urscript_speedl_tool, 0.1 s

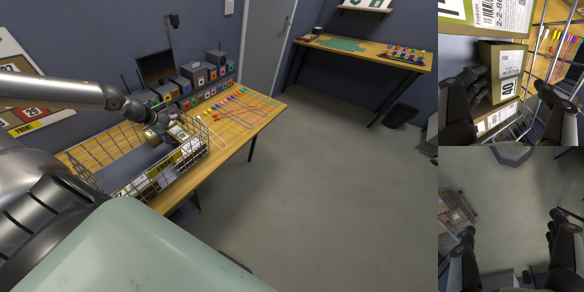R 453 221 113, 0 100 0, -54 0 84, 126, tips 0 -75 145, 23 74 147, 0 74 147, -23 74 147. L -202 510 542, 39 82 42, 55 -57 61, 82, tips 0 51 145, 23 -49 147, 0 -49 147, -23 -49 146. Base. Head 29 49. Camera 615, 0 75 66, 100 0 0

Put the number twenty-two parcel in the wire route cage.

speedl(in_tool([0.000, 0.000, 0.000, 0.00, 0.00, 0.00]), a=5) # right
rq_move(0) # right
set_thumb([0.000, 0.000, 0.000]) # right
set_index([0.000, 0.000, 0.000]) # right
set_middle([0.000, 0.000, 0.000]) # right
set_ring([0.000, 0.000, 0.000]) # right
speedl(in_tool([0.002, 0.012, -0.074, 0.00, 0.00, 0.00]), a=5) # left
rq_move(82) # left
set_thumb([0.000, 0.000, 0.000]) # left
set_index([0.000, 0.000, 0.000]) # left
set_middle([0.000, 0.000, 0.000]) # left
set_ring([0.000, 0.000, 0.000]) # left
set_base([0.000, 0.000, 0.00])
set_head([0.00, 0.00])
